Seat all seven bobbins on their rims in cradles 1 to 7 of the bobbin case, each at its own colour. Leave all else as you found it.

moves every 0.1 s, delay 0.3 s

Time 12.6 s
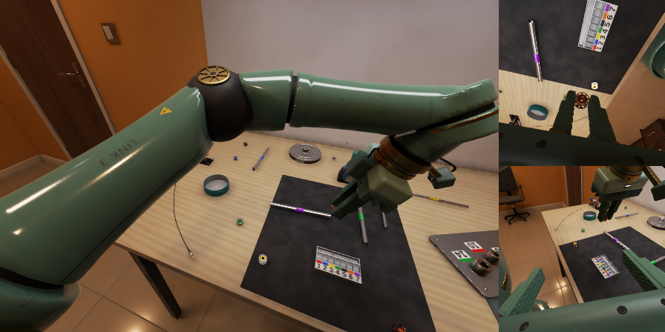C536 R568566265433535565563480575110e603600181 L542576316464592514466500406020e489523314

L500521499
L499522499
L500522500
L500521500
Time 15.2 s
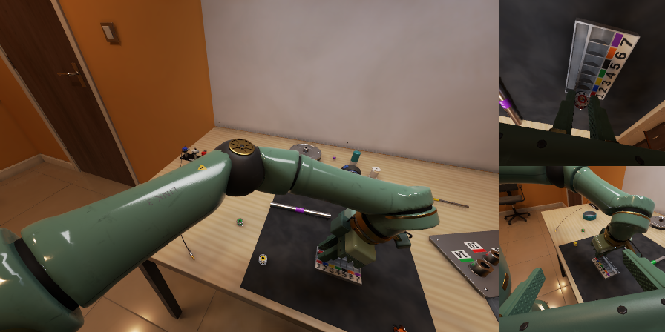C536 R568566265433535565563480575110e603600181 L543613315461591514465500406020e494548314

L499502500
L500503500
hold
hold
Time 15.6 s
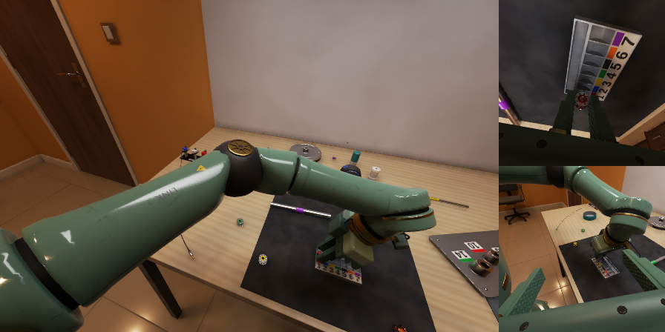C536 R568566265433535565563480575110e603600181 L543614315461591514464500407020e494548314

hold
L500500500500500500510
hold
hold
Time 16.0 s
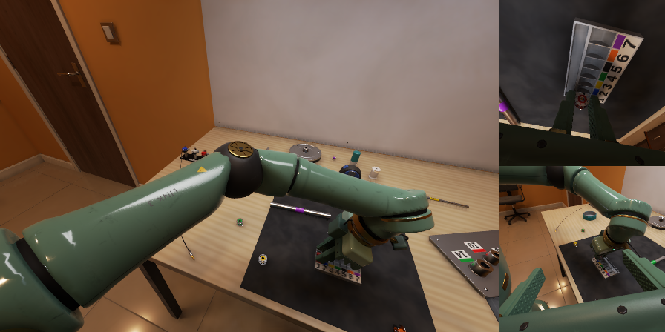C536 R568566265433535565563480575110e603600181 L543615315461591514465500406020e494549314

L499499499
L499495499
L500488500
L498483503500498498515
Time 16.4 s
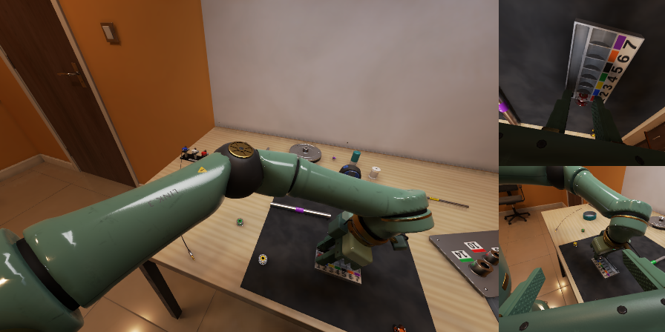C536 R568566265433535565563480575110e603600181 L543615315461591514465499406030e494549314

L494480508500496496500e486492511
L489484517500493493508e475497518
L485492525501489490500
L483499530500487488500
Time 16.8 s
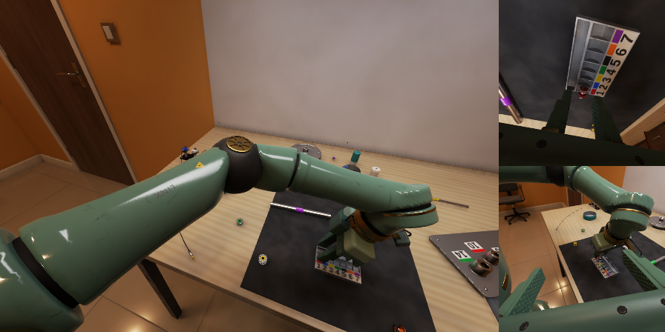C536 R568566265433534565563480575110e603600181 L542611316462592514465500406038e493546315

L482500532500487487500
L481500532500486487500
L481500532501486487500
L482500532501487487500
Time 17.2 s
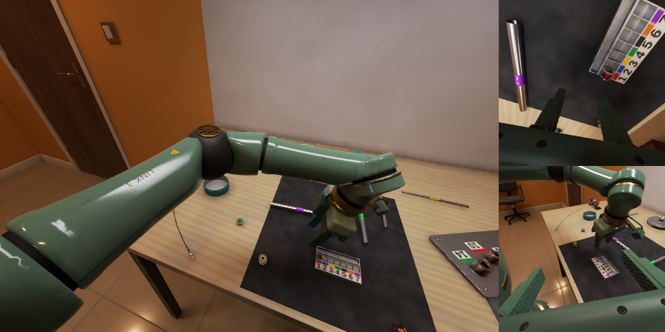C536 R568566265433534565563480575110e603600181 L538607324472595511477504403046e479547323

L482500532501487486500
L482500533501486486500
L482500534501486487500e464518501
L482500534502487487500e466517499
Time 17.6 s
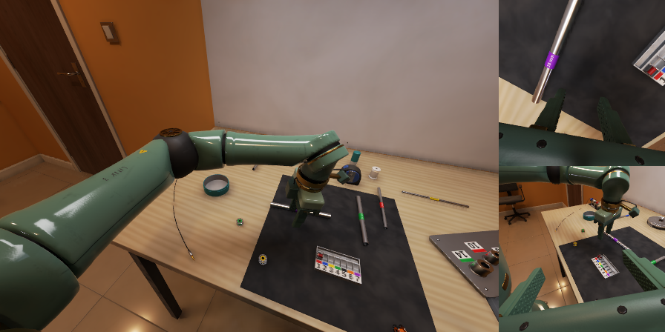C536 R568566265433535565563480575110e603600181 L529607340491599507501507400046e462551330

L481500534503487487500
L481499534504487487500
L481499535505486487500
L481498536506486488500
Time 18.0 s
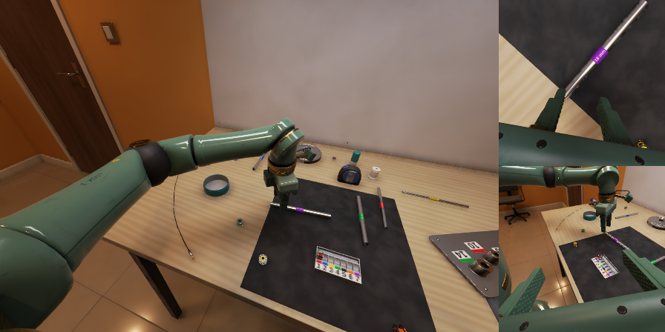C536 R568566265433535565563480575110e603600181 L521607354510599509523506403046e446558331

L481498536506487488500
L481498536507487488500
L480499536508486489500
L480498537508486489500
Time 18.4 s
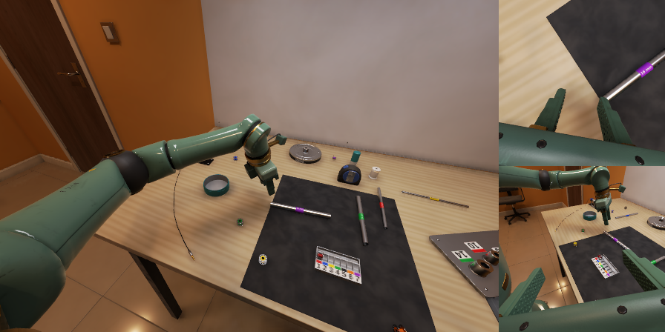C536 R568566265433535565563480575110e603600181 L513607370525595519543507410046e434563329

L480498536509487489500
L480498536509487490500
L480498536509486490500
L479498536510486490500
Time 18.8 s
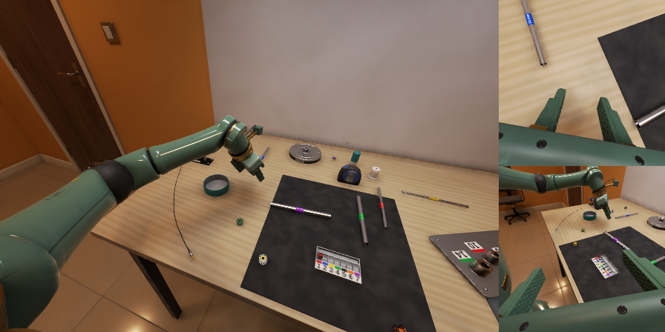C536 R568566265433535565563480575110e603600181 L504606385535587535561507421046e426567326

L479497536510486491500
L479497536510486491500
L479498536510486491500
L479501534510487491500
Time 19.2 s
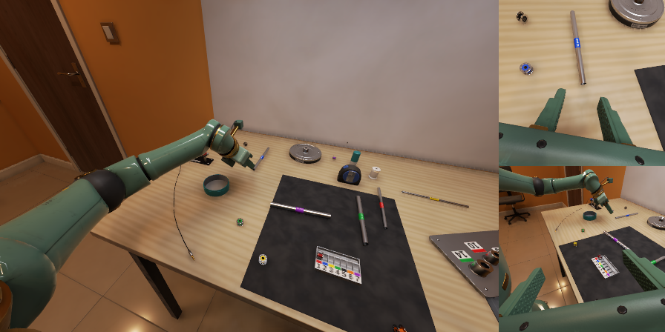C536 R568566265433535565563480575110e603600181 L495606401539576553577506436046e421571323

L481503531510488491500
L486508523507491494500
L493513511504495497500
L499511503
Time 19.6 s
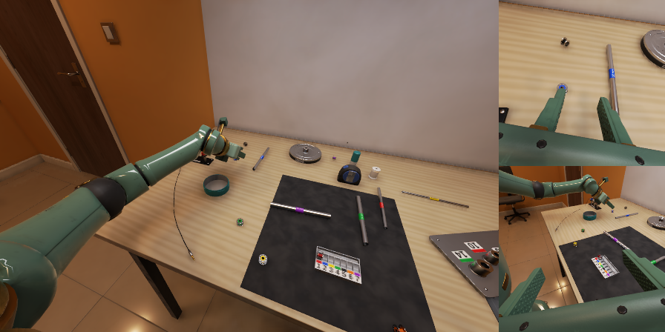C536 R568566265433535565563480575110e603600181 L486605416535562570588502453046e421575322

L501507500
hold
hold
L500500499
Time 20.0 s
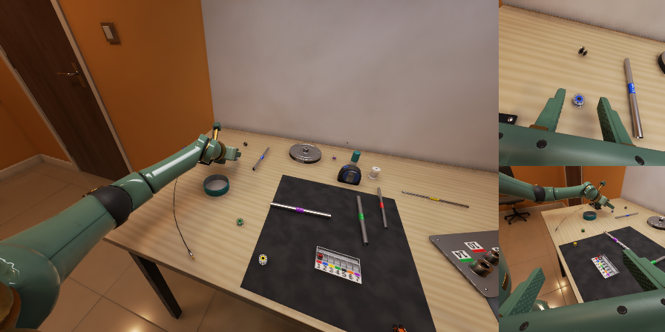C536 R568566265433535565563480575110e603600181 L482609423533555577592500461046e424579320

hold
hold
L502503504500500500492
L503507508500500500484
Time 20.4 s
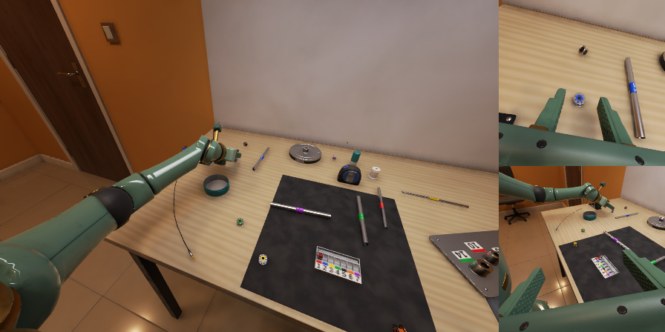C536 R568566265433535565563480575110e603600181 L482610423533555577592500461046e424580320

L503511509
L502512507
L501510503
L500507501
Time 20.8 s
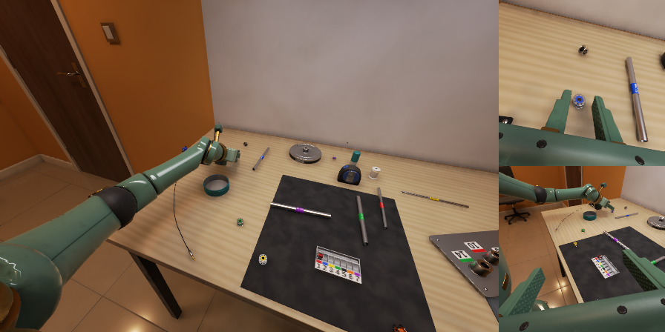C536 R568566265433535565563480575110e603600181 L483612425533555577592500461030e427580321

L500504500
L500502499500500500497
L500500499500500500497
L499499500500500500489
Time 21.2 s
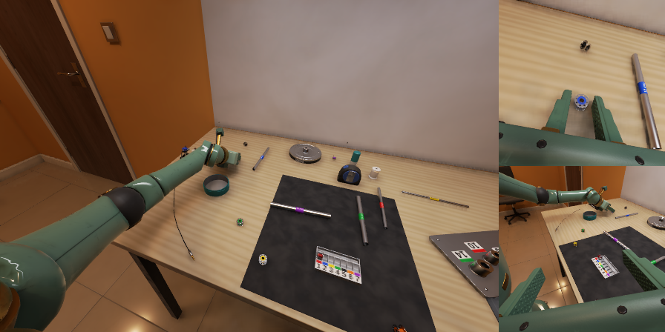C536 R568566265433535565563480575110e603600181 L484616426533555577592500461030e430581321

L499499500
hold
L500495499
L500490499
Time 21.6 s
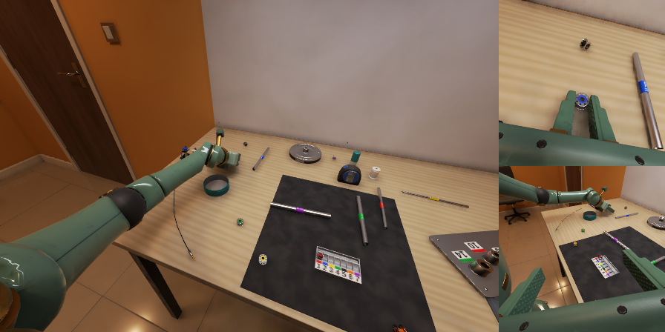C536 R568566265433535565563480575110e603600181 L484617426533555577592500461019e431581321

L500485500
L500481500
L500483500
L500488499
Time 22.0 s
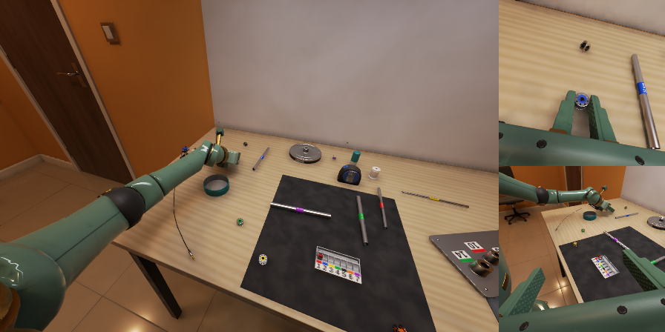C536 R568566265433535565563480575110e603600181 L484615426533555577592500461020e430581321

L500494500
hold
L500499499
hold
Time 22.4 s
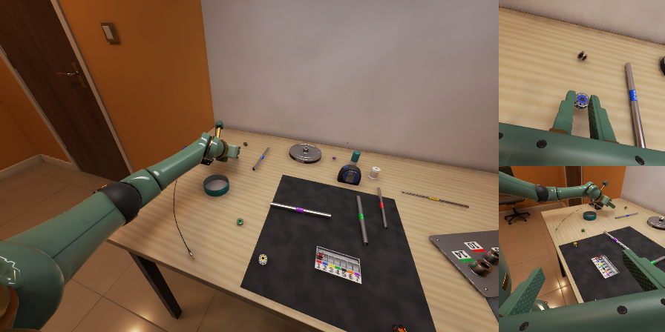C536 R568566265433535565563480575110e603600181 L484609426533555577592500461020e428578322

hold
L500492500
L502486497499501501500
L508486486497505503500
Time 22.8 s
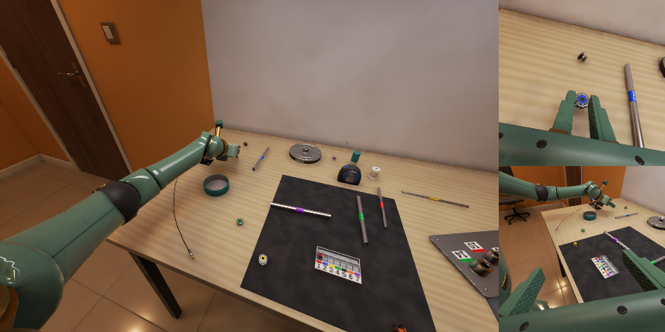C536 R568566265433535565563480575110e603600181 L484608426533555577592500461020e428578322

L515491474494509506500
L520496466492512508500
L522499463490513509500
L523501462490514509500
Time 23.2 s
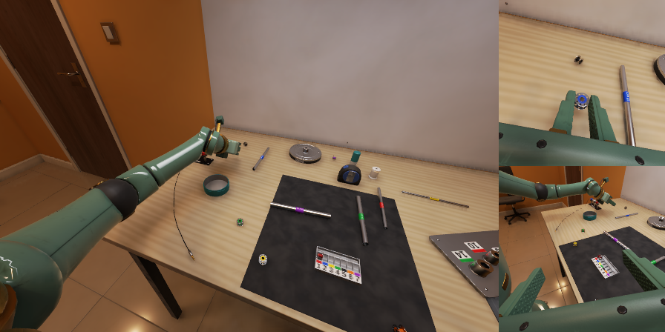C536 R568566265433535565563480575110e603600181 L485604424534557575591501458020e426576323

L522502462490514509500
L522503461490514509500
L522501461490514509500
L522501461490514510500
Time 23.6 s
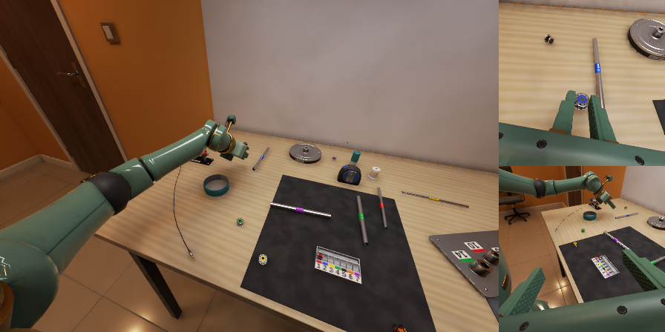C536 R568566265433535565563480575110e603600181 L494603409538570561581506442020e424572324

L521502461491514510500
L522502461492514510500
L522501460492514510500
L521500461492514511500
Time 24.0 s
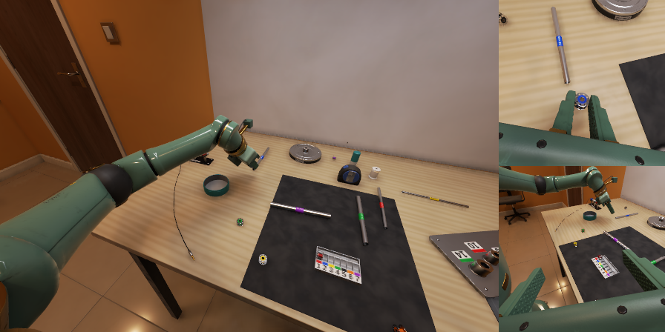C536 R568566265433535565563480575110e603600181 L504604393538582542567507426020e426568326

L521500461493514512500
L521500461494514512500
L520500461495513512500
L520500462495513512500
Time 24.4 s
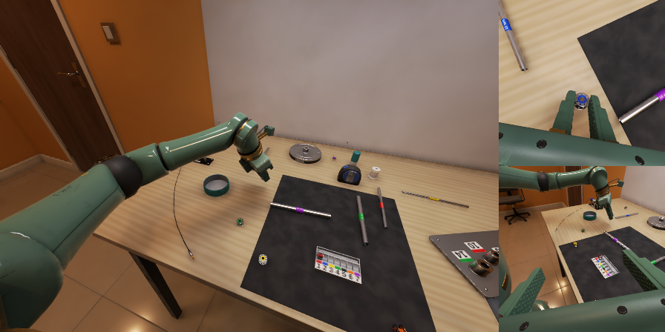C536 R568566265433535565563480575110e603600181 L513605377532591525550507414020e432564328

L520500463496513512500
L519500464497514512500
L519500463497514513500
L519499464498513513500
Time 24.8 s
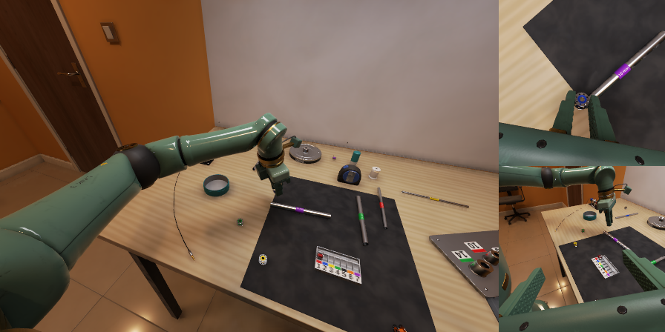C536 R568566265433535565563480575110e603600181 L522605360519597513530507405020e443559331

L519499465499513513500e538490494
L518499465499513512500
L518499465499513512500
L519498466500513513500
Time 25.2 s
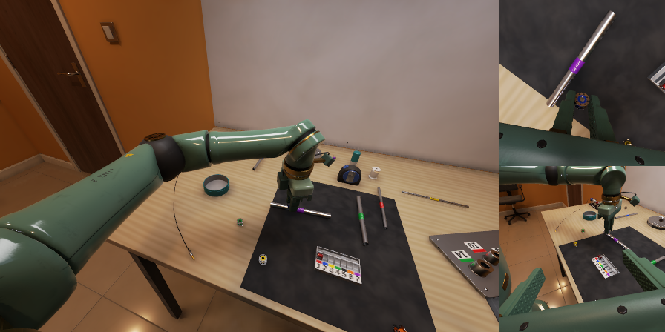C536 R568566265433535565563480575110e603600181 L531606345502600507509507401020e458553330

L519499466500514513500
L519500466500514512500
L518501467500513512500
L515504473500510510500
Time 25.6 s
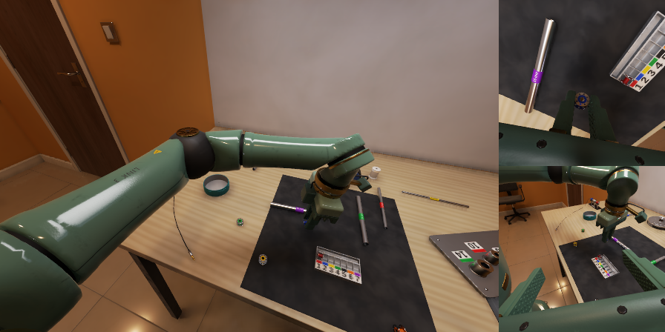C536 R568566265433535565563480575110e603600181 L539605330485599507488506401020e475548325

L512508479499508507500
L507511488500505504500
L502511495
L499508499500500500500
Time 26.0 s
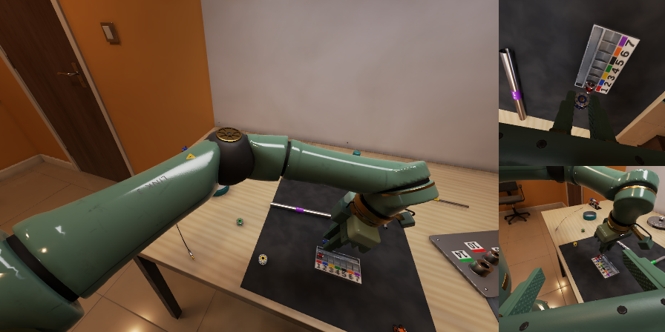C536 R568566265433535565563480575110e603600181 L546606318470595511471502404020e492545316

L499504500
hold
hold
hold
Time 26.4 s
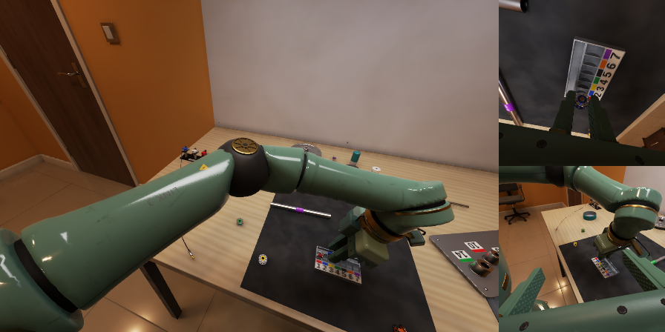C536 R568566265433535565563480575110e603600181 L548611313466593513465500406020e496547312

L499500500
L498502500
L497504501
L497504501
L497503501
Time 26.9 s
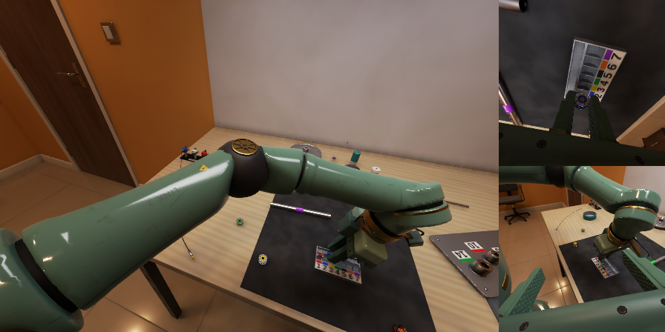C536 R568566265433535565563480575110e603600181 L548611313466593512465500406020e496547312

L498503500
L498503500
L498502500
L498501500
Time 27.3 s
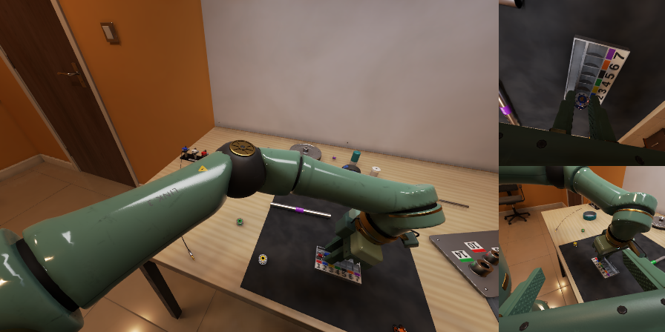C536 R568566265433535565563480575110e603600181 L547613314466593513465500406020e495548313

L498501500
L499502500
L500503499
L501502499
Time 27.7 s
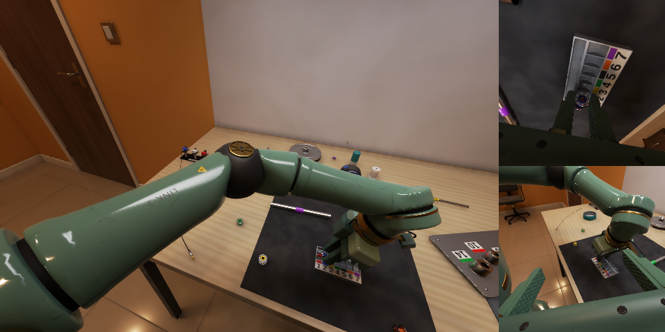C536 R568566265433535565563480575110e603600181 L546614314466593512466500406020e494549314

hold
hold
hold
L500499500500501500510
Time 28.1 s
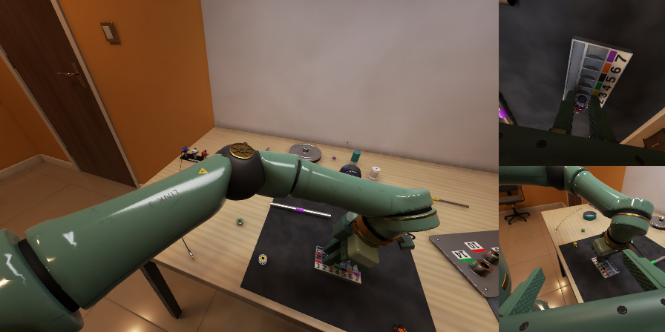C536 R568566265433535565563480575110e603600181 L546615314466593512465500406020e494550313

hold
L499500499500500500500
L499500499
L500496500
L500489500
L498483500499500498514e494493506
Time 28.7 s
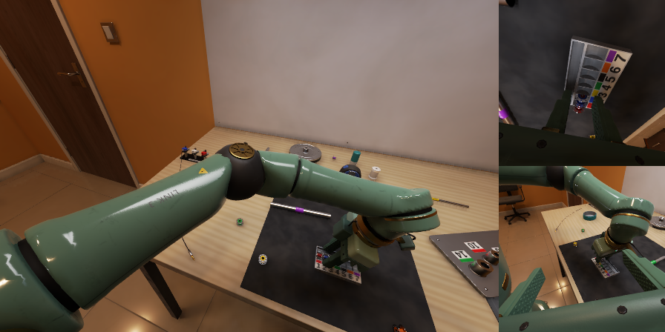C536 R568566265433535565563480575110e603600181 L546615314466593513465500406030e494550313

L494480500498500496500e485493512
L488484500497499492500e473498519
L483491500495499487500
L480498500494499484500
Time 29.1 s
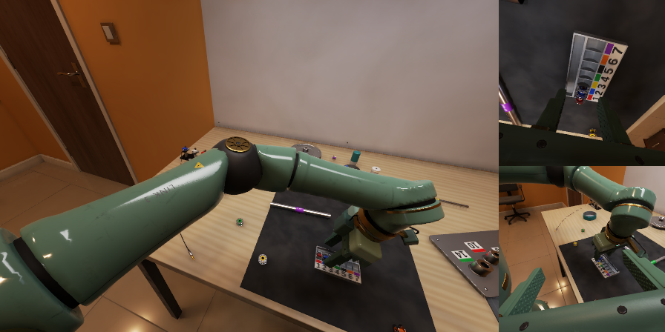C536 R568566265433534565563480575110e603600181 L546611314467594512465500406044e493547314

L479501500493499483500
L480500500493499483503
L479500499493499483500
L479500499493499483500
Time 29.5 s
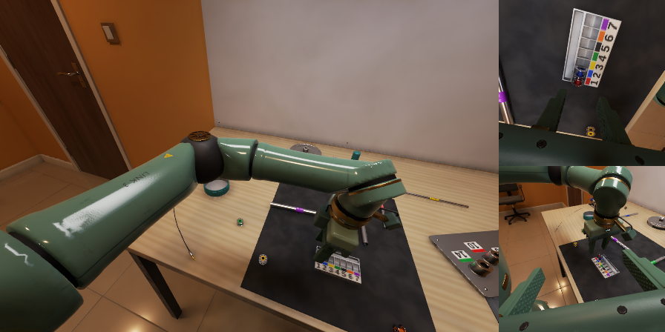C536 R568566265433534565563480575110e603600181 L539607314487599505466500406044e478550324

L479499500493499483500
L480499500494499482500
L480499500494499482500
L479499500493499483500
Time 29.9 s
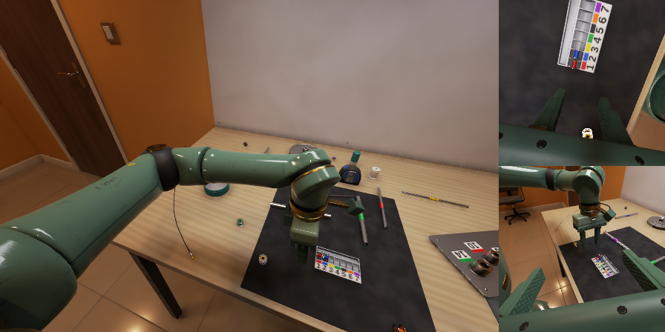C536 R568566265433534565563480575110e603600181 L531607314510599496467500406047e455560330

L479498500493499483500
L479498500494500483500e449520480
L480498500494500483500e451516477
L479498500494499482500
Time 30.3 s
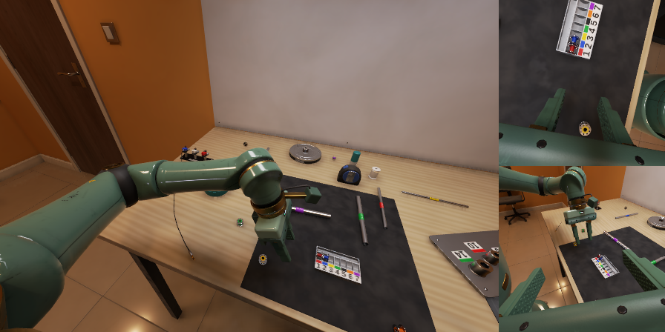C536 R568566265433534565563480575110e603600181 L521607315539591487469500405047e432569327

L479498500494499482500
L480501500494499483500
L482504501494499484500
L486508501495499488500
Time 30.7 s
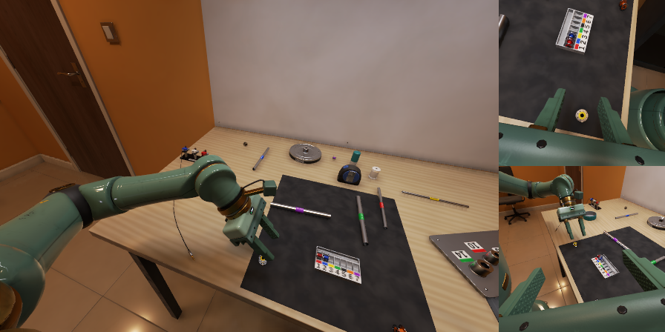C536 R568566265433535565563480575110e603600181 L513606315558579482469500405047e410575317

L493512500498500494500
L498511500
L500507500
hold
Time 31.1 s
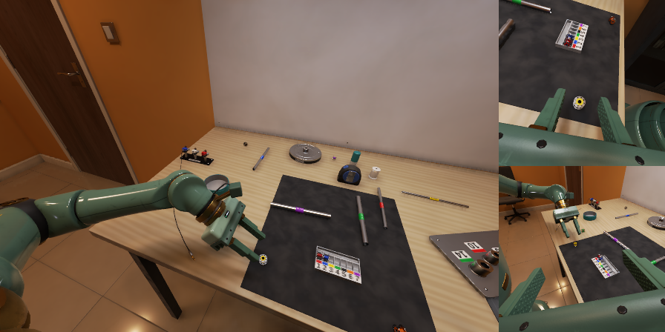C536 R568566265433535565563480575110e603600181 L505607315574563477471500404047e396575307

hold
L500500499
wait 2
L503504498500500500490
L507508497500500500484
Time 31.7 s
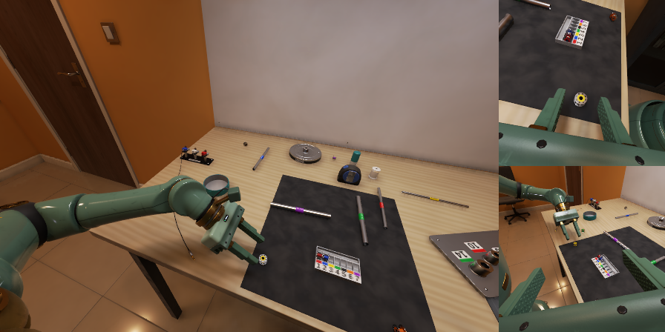C536 R568566265433535565563480575110e603600181 L505610315575562477470500405047e395576306

L507510497
L505511498500499500500
L502510498
L500508499
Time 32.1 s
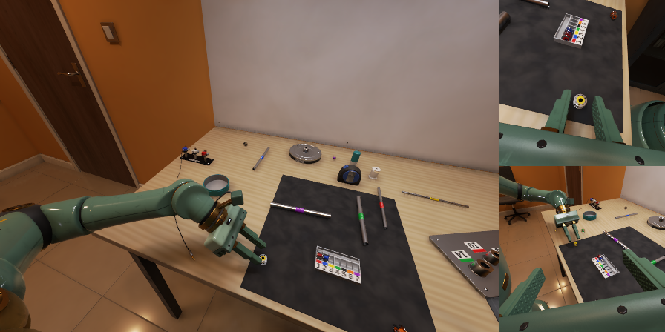C536 R568566265433535565563480575110e603600181 L507613314575562476470500405031e396577306

L500504500
L500501500500500500497
L500500500500500500485
hold
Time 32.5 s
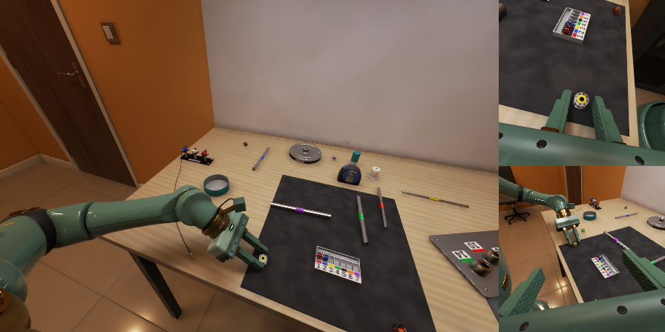C536 R568566265433535565563480575110e603600181 L508617314575562477471500404031e397580305

L500499500
L500496500
L500491500
L500485500
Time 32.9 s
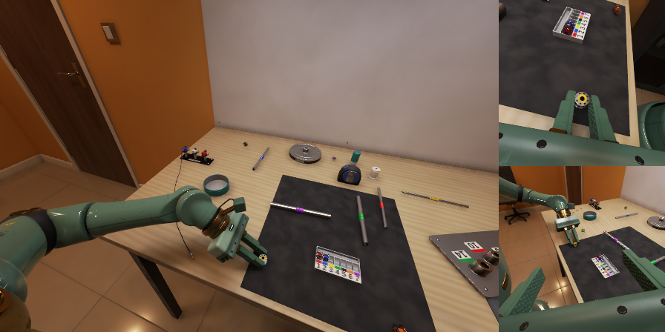C536 R568566265433535565563480575110e603600181 L508617314575562477471500404020e397580305

L500481499
L500484499
L500488499
hold
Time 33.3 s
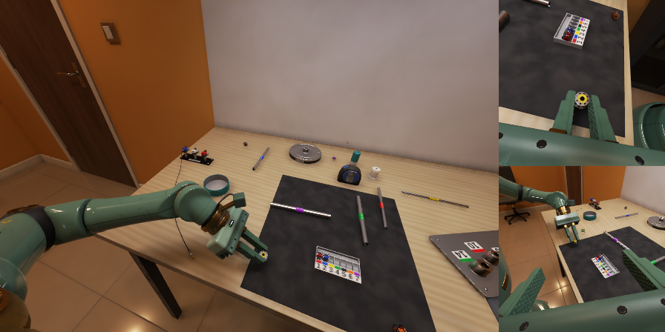C536 R568566265433535565563480575110e603600181 L508613314575562477471500404020e397579306

L499498500
hold
L500499500
hold
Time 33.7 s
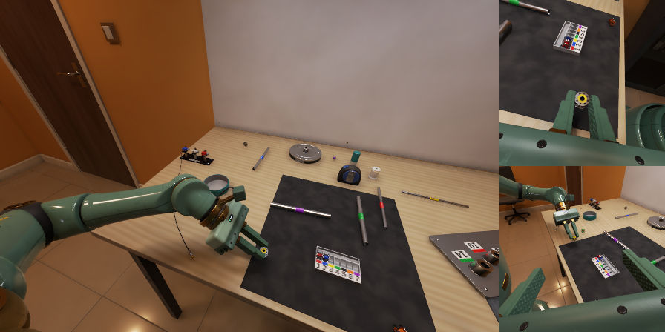C536 R568566265433535565563480575110e603600181 L508608314575562477471500404020e397577307

L501493500
L502488500501500502500
L509489499503501507500
L516494498504501513500
L520498499505501517500
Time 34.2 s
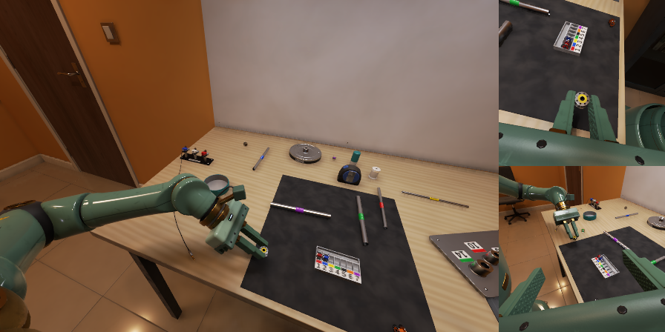C536 R568566265433535565563480575110e603600181 L508608314575562477471500404020e397577307

L520500499506500518500
L520501499507500518500
L520501499507501518500
L521501499506501518500
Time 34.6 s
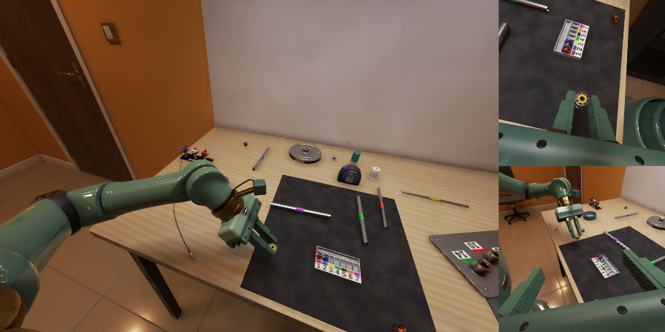C536 R568566265433535565563480575110e603600181 L514604314564574479470500405020e408576315

L521501499506501518500
L520501499507501518500
L520501499507501518500
L520500499506500518500
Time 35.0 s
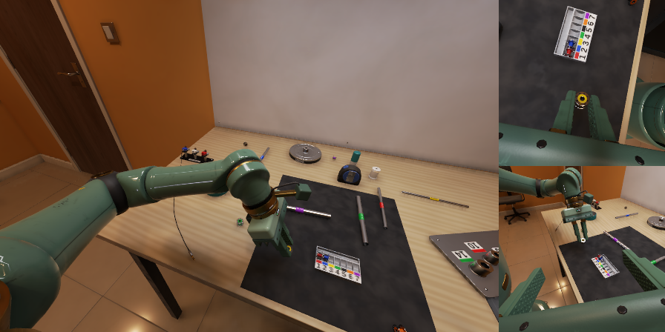C536 R568566265433535565563480575110e603600181 L523605313542590486469500405020e429572325

L520500499506500518500
L520499499507501517500
L520499499507501517500
L520499499507501518500
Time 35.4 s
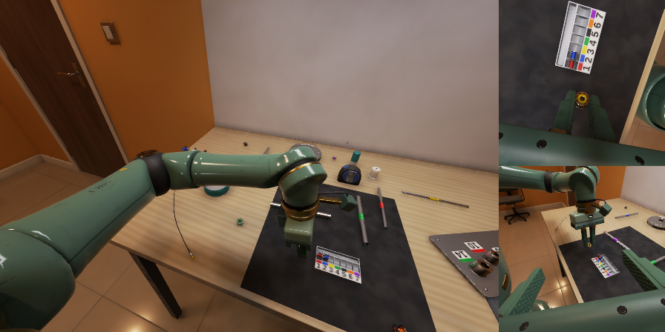C536 R568566265433535565563480575110e603600181 L532606313516599494468500405020e453561329

L521499499506501518500
L521499499506501517500
L520501499507501516500
L517504500506501514500
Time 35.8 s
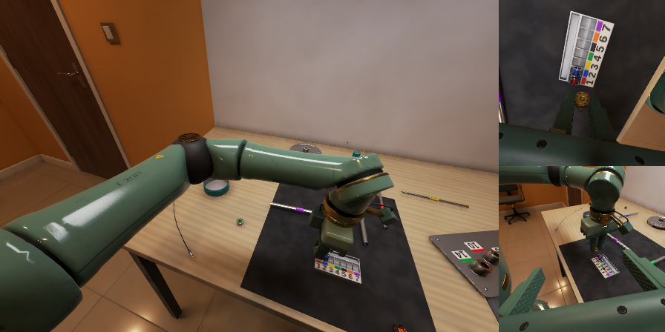C536 R568566265433535565563480575110e603600181 L540606313489599504467500406020e476550325

L514507500505501511500
L508510500503501506500
L502511499501500502500
L500509500
